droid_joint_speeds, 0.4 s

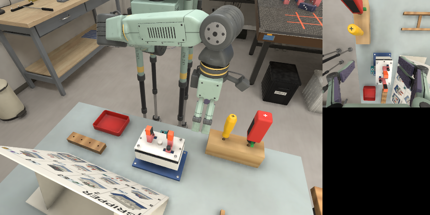R joints 11 118 -82 79 -63 102 -15, 675 298 241, 1 0 -100, 100 -4 0, 106. Torso joints 602. Base. Camera 1063 290 631, -69 -21 -70, -28 96 -2

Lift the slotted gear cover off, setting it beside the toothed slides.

[0.55, -0.11, 0.10, 0.31, -0.06, -0.05, -0.25, 0.12, 0.000, 0.000, 0.000, 0.000]
